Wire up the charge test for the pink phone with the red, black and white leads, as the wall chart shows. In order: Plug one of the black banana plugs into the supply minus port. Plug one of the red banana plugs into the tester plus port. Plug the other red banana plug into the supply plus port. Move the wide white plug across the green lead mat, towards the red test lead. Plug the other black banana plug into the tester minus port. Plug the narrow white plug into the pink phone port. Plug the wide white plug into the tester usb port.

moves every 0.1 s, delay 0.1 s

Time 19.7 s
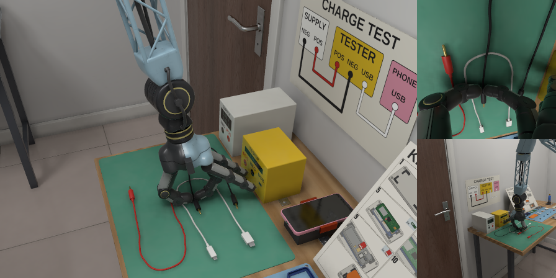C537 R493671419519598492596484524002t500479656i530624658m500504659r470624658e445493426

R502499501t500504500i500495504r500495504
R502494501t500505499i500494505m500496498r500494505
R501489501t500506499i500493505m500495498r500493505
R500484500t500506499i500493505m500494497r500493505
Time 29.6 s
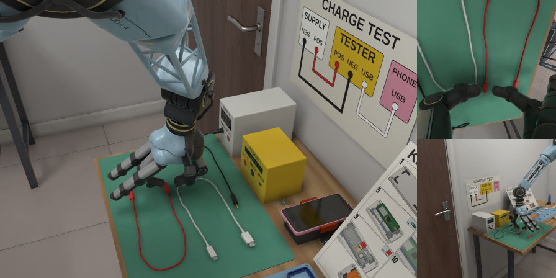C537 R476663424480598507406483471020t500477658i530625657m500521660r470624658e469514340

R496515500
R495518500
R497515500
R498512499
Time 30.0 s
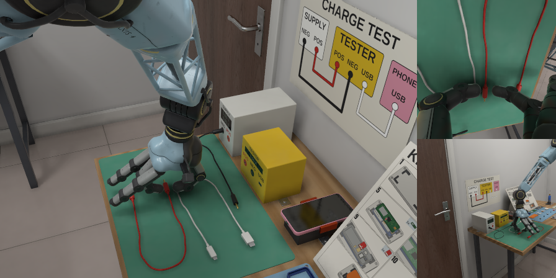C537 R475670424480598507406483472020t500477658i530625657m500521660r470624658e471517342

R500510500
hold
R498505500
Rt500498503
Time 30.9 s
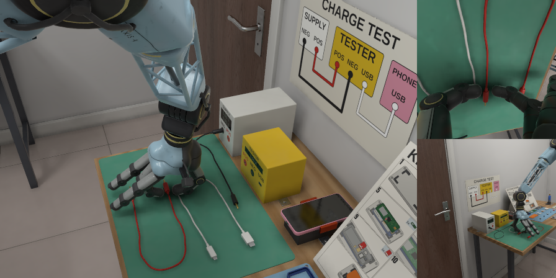C537 R475671424482598507405484472017t500479656i530625657m500520660r470624658e472517343

Rm500495500
Rm500495500
Rm500495500
Rm500495500
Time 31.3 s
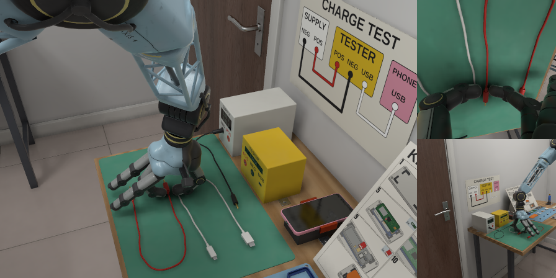C537 R475671424482598507405484472011t500479655i530625657m500513660r470624658e472517343

Rm500495500
Rm500495500
Rm500495500
Rm500495500
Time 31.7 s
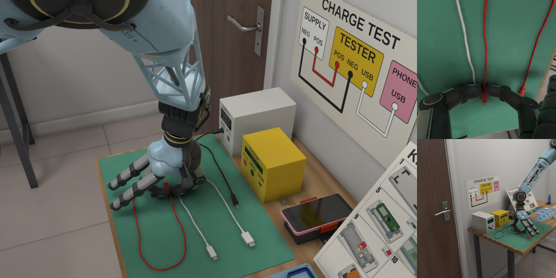C537 R475671424481598507405484472005t500479655i530625657m500507660r470624658e472517343

Rt500500502m500499499
Rt500503502i500497503m500496498r500499501
Rt500505501i500493506m500493496r500495504
Rt500506500i500493506m500492495r500491507
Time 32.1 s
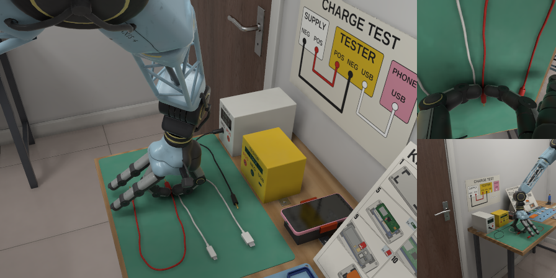C537 R475671424482598507405484472001t500480655i530624658m500504659r470623658e472517343

Rt500506500i500492506m500493496r500492507
R497502499i500492506m500493496r500492506
R497499499t500506499i500492506r500492506
R497494499t500506499i500492505r500492505
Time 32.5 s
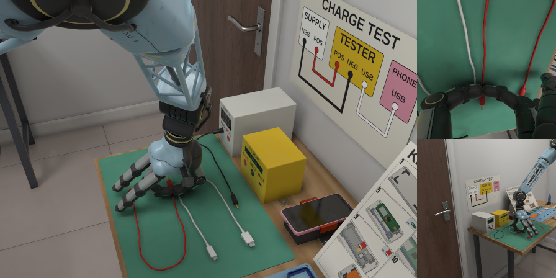C537 R475671424481598507405484472000t500482656i530613667m500502659r470612667e472517343

R498489500t500506498i500492505m500492495r500492505
R499484500500500501500t500506498i500492505m500491495
R500481500t500506498i500492505r500494503
R500484500
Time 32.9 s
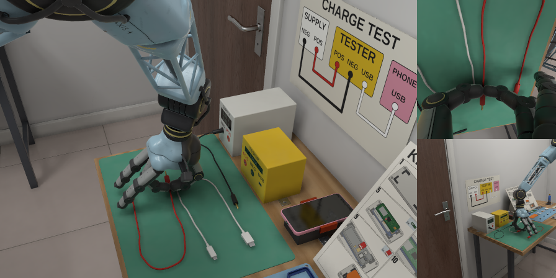C537 R474666424480598507406483472000t500482657i530604672m500502660r470605672e470515342

Rt500507498r500496502
Rr500495502
R500500500
Rr500496502
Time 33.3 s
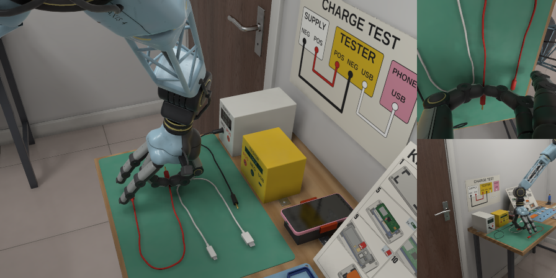C537 R475663424480598507406483472000t500483658i530600675m500503660r470598675e469513341

hold
hold
R500491501499510500500
R500482501498522500500
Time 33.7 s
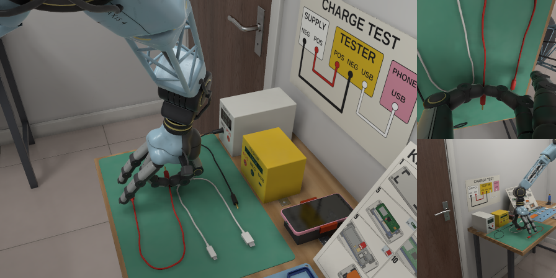C537 R475662424480598507405482476000t500483658i530600675m500503661r470596676e468511341

R502476502498534500500e483471502
R505479503498541501500
R516489507498546502500
R526500512497547502500
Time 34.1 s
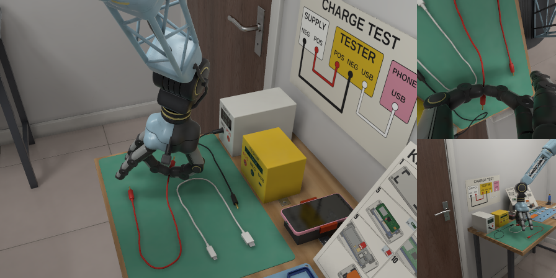C537 R476655425484598512404482521000t500483658i530600675m500503661r470596676e463502342

R535507515498547503500
R539509516498546503500
R540509515499543502500
R538510515499538502500
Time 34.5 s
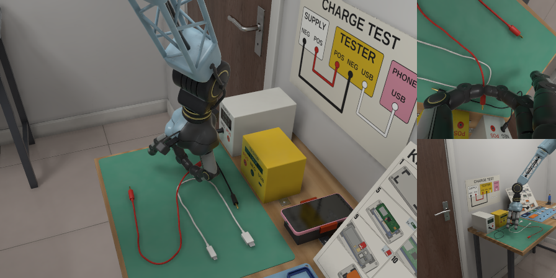C537 R490657431489598518437480575000t500483658i530600675m500503661r470596676e463499352

R531510512500525501500
R523510508500512500500
R513508504
R506504502
